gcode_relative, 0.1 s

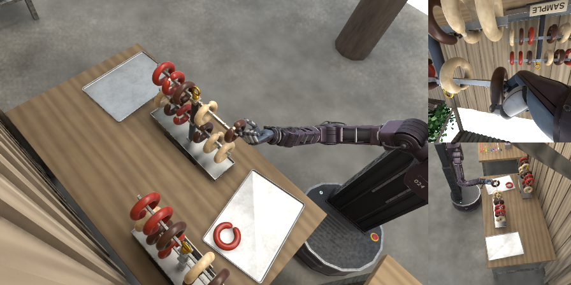R 427 -602 306, 24 -73 64, 96 8 -27, 9, tips 13 24 104, 13 55 105, 6 37 53, -8 36 47, -18 35 43. Base. Camera 983 -355 1158, -43 -27 -86, -68 72 12

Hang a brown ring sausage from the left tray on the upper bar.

G91 G1 X-0.3 Y-14.1 Z0.3 A0.0 B0.0 C0.0 S0.0
